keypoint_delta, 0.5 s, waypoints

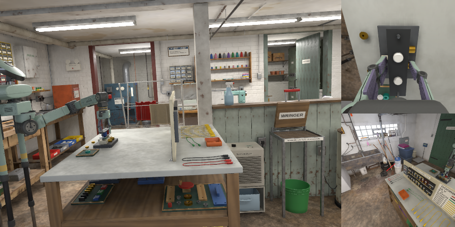R -495 352 1884, 0 100 0, 100 0 -3, 55. Base. Camera 1316, -1 13 99, 100 6 0

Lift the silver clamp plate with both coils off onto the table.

R500517500500501499500501499
